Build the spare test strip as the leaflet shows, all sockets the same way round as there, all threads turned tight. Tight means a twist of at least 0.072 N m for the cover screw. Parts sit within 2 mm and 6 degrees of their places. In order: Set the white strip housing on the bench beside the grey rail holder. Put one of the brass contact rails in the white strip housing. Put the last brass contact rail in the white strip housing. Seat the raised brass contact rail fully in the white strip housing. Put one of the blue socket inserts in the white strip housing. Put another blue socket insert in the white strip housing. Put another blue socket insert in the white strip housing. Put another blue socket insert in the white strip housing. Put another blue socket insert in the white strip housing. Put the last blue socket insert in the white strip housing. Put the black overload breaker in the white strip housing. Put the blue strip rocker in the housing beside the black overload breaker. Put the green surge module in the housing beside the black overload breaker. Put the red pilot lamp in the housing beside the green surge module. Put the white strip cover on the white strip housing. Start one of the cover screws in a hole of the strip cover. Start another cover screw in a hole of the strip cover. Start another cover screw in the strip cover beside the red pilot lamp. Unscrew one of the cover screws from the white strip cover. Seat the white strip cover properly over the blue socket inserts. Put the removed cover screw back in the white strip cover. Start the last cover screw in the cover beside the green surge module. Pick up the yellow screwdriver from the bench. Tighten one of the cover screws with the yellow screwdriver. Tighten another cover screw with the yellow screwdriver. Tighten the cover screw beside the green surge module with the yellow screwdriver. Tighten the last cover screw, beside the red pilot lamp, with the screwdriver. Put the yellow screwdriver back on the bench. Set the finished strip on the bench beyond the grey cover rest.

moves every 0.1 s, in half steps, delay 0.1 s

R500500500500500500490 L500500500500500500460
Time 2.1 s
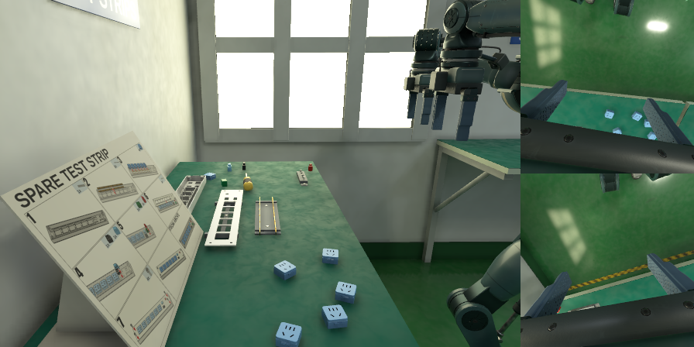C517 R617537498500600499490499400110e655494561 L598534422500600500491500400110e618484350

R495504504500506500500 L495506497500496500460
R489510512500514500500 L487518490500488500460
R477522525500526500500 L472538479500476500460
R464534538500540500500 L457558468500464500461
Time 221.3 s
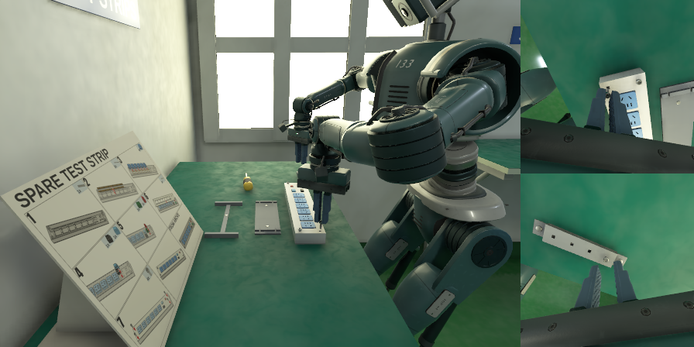C517 R541587567500600500440500580020e601510605 L538587432500600501411500545008e550524358

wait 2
L500504500
L498508501499498498500
L498508501
L498506501
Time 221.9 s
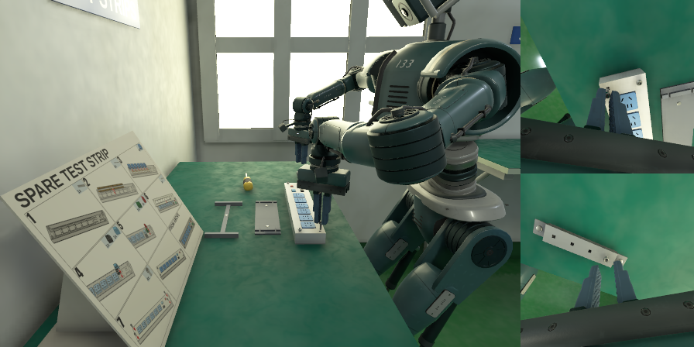C517 R541587567500600500440500580020e601510605 L538588432500600500410500544008e550525359

L500506500
L500508500
hold
hold
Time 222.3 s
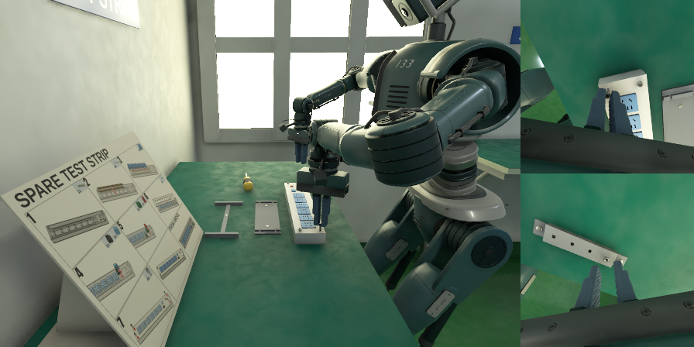C517 R541587567500600500440500580020e601510605 L538590433501600500410501544008e550525359

hold
L500504500
L500510500
L500512500
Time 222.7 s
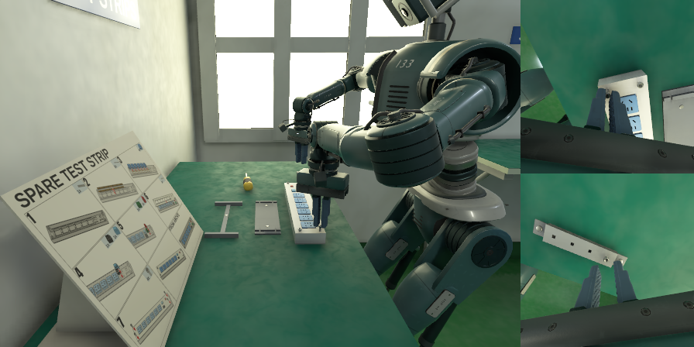C517 R541587567500600500440500580020e601510605 L538591433501600500410500544008e550526359

L500508500
L500504500
L500502500
hold
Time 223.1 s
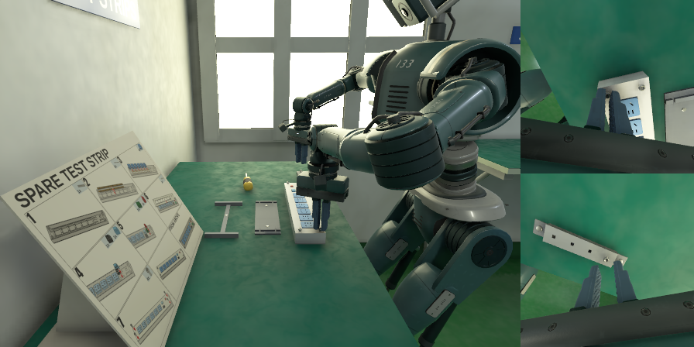C517 R541587567500600500440500580020e601510605 L538592433501600500410501544008e550527359

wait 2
L500502500500508500500
L500502500500550500500
L500502500500594500500
L498502501500614500500e490478503
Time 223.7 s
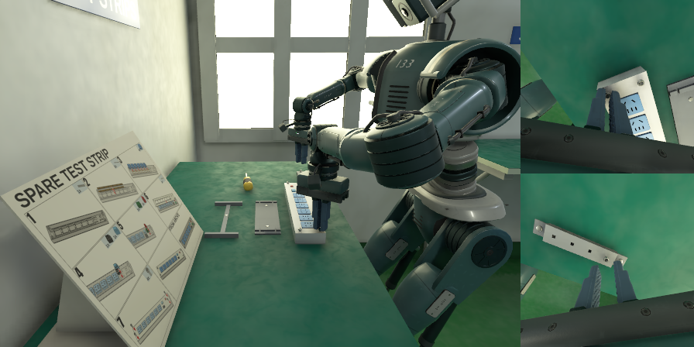C517 R541587567500600500440500580020e601510605 L538592433501600500424500565008e550526359

L498502501500618500500
L498502501500620500500
L498502501500620500500
L498502501500620500500e491480505
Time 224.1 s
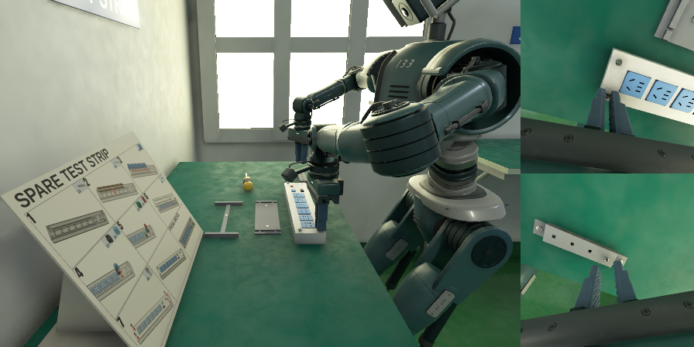C517 R541587567500600500440500580020e601510605 L538592432501600499502500600008e548522360

L498502501500618500500
L500502503500618500500
L500502503500620500500
L500502503500620500500e493480504
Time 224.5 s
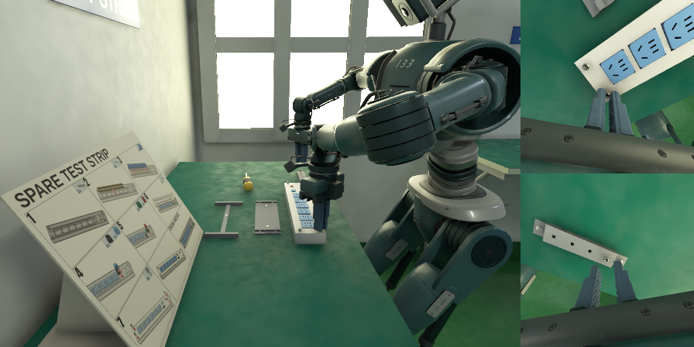C517 R541587567500600500440500580020e601510605 L538592432500600499578501562008e547519361

L500502503500620500500
L500502503500618500500
L500502503500620500500e494480502
L500502503502620499500
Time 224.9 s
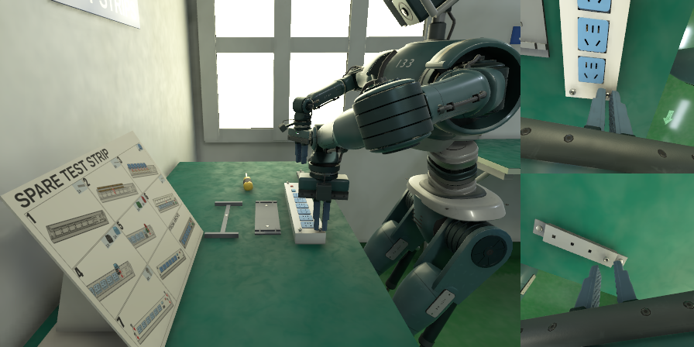C517 R541587567500600500440500580020e601510605 L538592432499600499598501478008e546515361

L500502503502620499500
L501502502500620500500e494480508
L501502502500620500500
L501502502499618498500
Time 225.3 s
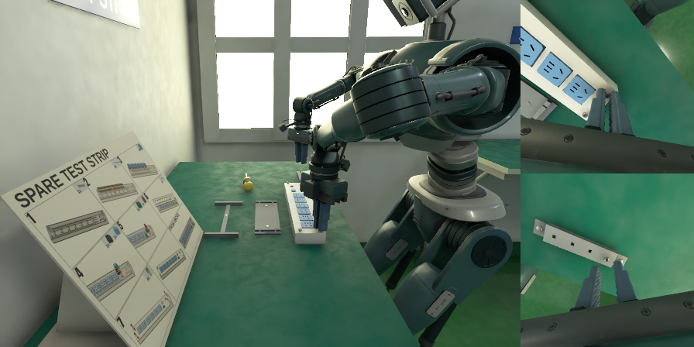C517 R541587567500600500440500580020e601510605 L538592432499600500544501410008e545511362

L501502502499618498500
L501502502500618500500e495482507
L501502502500618500500
L501502502499620498500
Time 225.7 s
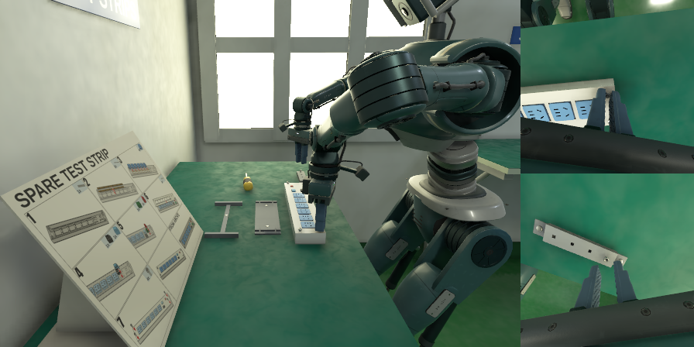C517 R541587567500600500440500580020e601510605 L538592433499600501459500409008e544507363

L501502502499612498510e492478512
L501502502500570500508
L500500500500524500500
hold
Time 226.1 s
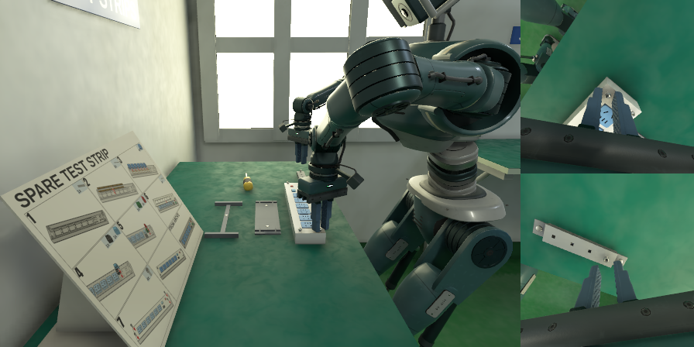C517 R541587567500600500440500580020e601510605 L538593433500600501412500452016e542503365

L499500498500500500500
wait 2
R500508500
R500516500
R500526500
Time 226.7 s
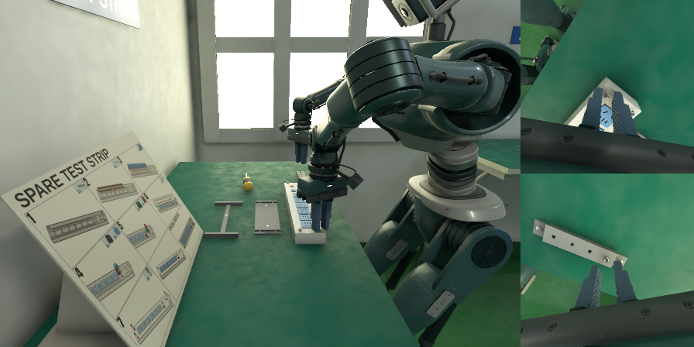C517 R541588567500600500440500580020e601510605 L538592433500600501412500453016e542503365

R502532499
R502528499
R499520498
hold
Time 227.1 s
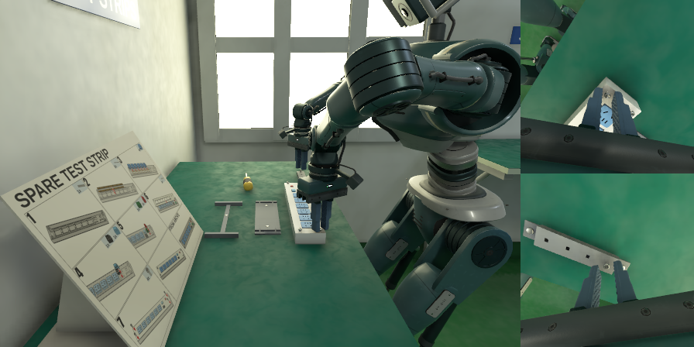C517 R541594567500600500440500580020e599512605 L538592433500600501412500453016e542503365

hold
R500500500
R500500500500500500480
hold
hold
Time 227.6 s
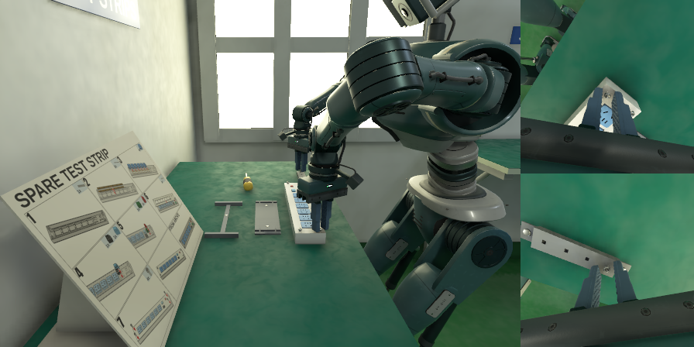C517 R541595566500600500440500580019e598512605 L538592433500600501412500453016e542503365

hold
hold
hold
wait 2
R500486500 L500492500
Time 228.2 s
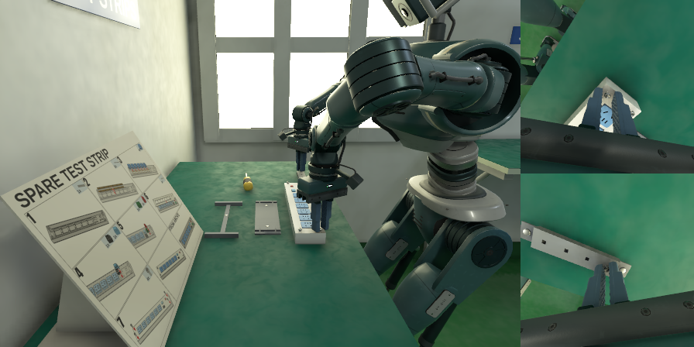C517 R541595566500600500440500580008e598512605 L538592433500600501412500453016e542503365

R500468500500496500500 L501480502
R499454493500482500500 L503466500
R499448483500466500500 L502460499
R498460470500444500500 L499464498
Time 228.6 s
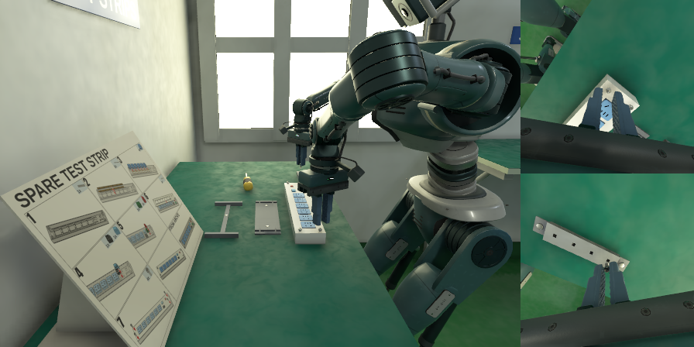C517 R541588565500600500432500574009e600511605 L538587433500600501412500453016e543501364

R496478461500424500500 L500474500
R495492454500410500500
R496498451500404500500
R496500451500404500500 L500500500
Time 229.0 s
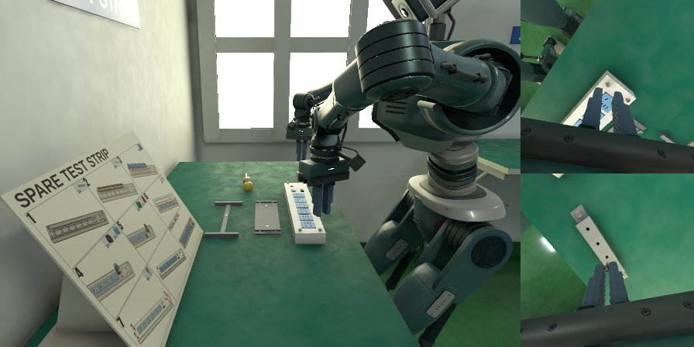C517 R540583556500600500403500523008e596512605 L538583433500600501412500453016e545498363

R496500451500404500500e454510492
R496500451500402500500e453506490
R496500451500402500500
R496500451500402500500
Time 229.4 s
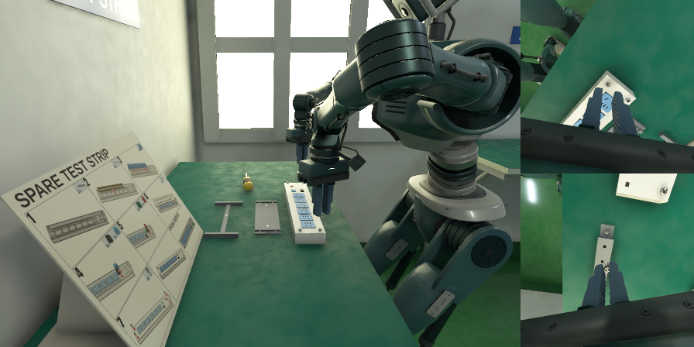C517 R539583546500600500412500453008e586514603 L538583433500600501412500453016e545498363

R496500451500402500500
R496500451500402500500
R496500451500404500500
R496500451499402498500
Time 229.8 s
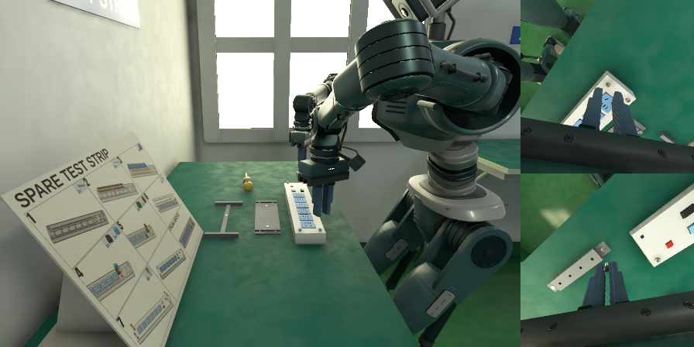C517 R538583535500600500466500406008e576517600 L538583433500600501412500453016e545498363

R496500451499402498500e450506474
R495500454500408500500e451504473
R496500459500416500500e455500475
R497504466500430500500
